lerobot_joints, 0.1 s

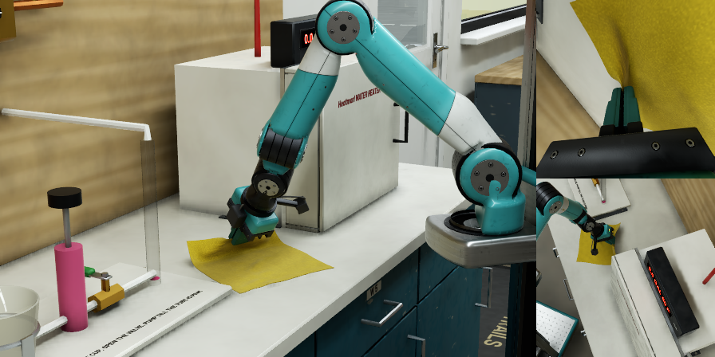R joints 22 39 123 27 -8 -45, 607 -379 44, 21 -57 -79, -27 74 -61, 2. Torso joints 679. Camera 976 1261 610, -24 -93 -26, -97 26 -1
{"j1.pos": 21.7, "j2.pos": 38.9, "j3.pos": 122.9, "j4.pos": 27.1, "j5.pos": -8.0, "j6.pos": -44.5, "grip.pos": 2, "t1.pos": 678.8}

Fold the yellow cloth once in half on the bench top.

{"j1.pos": 18.8, "j2.pos": 39.7, "j3.pos": 125.5, "j4.pos": 31.8, "j5.pos": -12.6, "j6.pos": -39.9, "grip.pos": 3, "t1.pos": 678.8}
